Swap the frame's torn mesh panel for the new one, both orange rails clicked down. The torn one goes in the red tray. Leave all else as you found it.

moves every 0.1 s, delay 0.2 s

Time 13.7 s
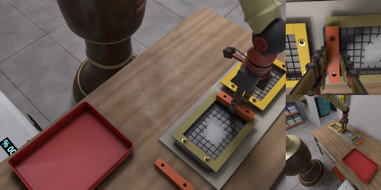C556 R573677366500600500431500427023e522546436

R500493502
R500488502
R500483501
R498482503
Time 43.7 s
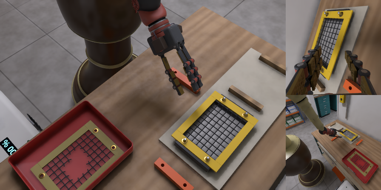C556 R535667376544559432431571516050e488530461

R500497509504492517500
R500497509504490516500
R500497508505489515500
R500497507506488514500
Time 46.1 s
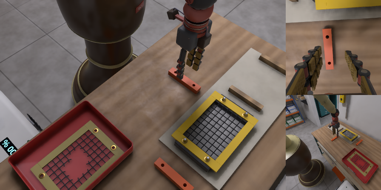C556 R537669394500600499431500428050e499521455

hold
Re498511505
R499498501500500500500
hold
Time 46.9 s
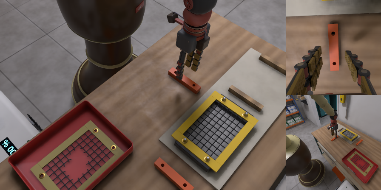C556 R538675398500600500431500427050e501525455

R500524499
R500529500
R501521499499500500500
R500510500
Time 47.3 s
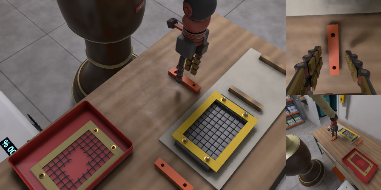C556 R538681398500600501431500427050e502529453

hold
hold
R500498501500500500465
Re499506502
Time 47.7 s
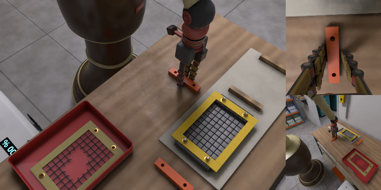C556 R538686397500600500431500427035e504532451

hold
hold
R499498502
hold
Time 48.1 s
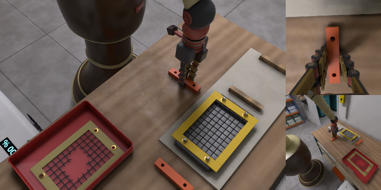C556 R538686397500600500431500427024e504533451

hold
hold
R501479500
R503461498
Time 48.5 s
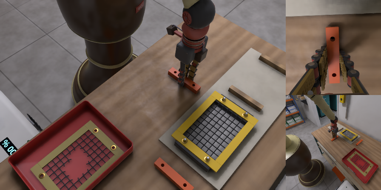C556 R538686397500600500431500427023e504533451

R511455492
R518467486
R531481473
R540491465
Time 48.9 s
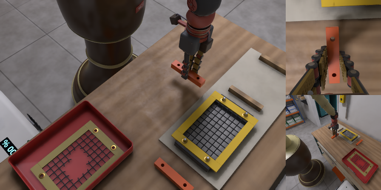C556 R540673395500600500431500427023e502527455

R544497462
R544497462
R541497464
R538497467
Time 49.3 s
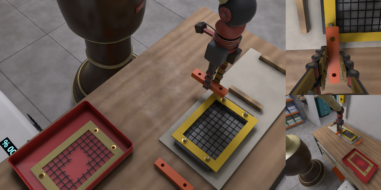C556 R555670383499600501431500427023e510533448

R532501474
R524505481
R512504490
R503500497
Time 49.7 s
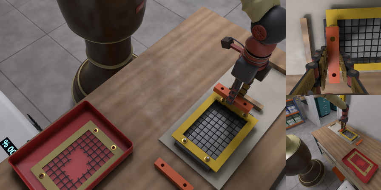C556 R572671368499600501431500427023e518545440

hold
hold
hold
hold
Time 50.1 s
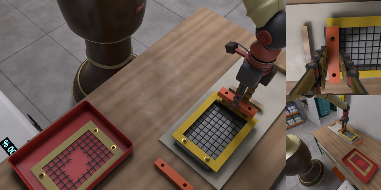C556 R574672366500600500431500427023e520548439

R500499501
hold
hold
R499498501
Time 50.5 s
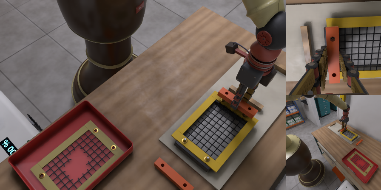C556 R574672366500600500431500427023e520548439

hold
R500498501
R500498502
R499500502
R499501502
R499503502
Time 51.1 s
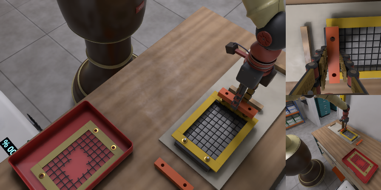C556 R574672366500600500431500427023e520548438

R499503502
R499504502
R499503502
R500503502
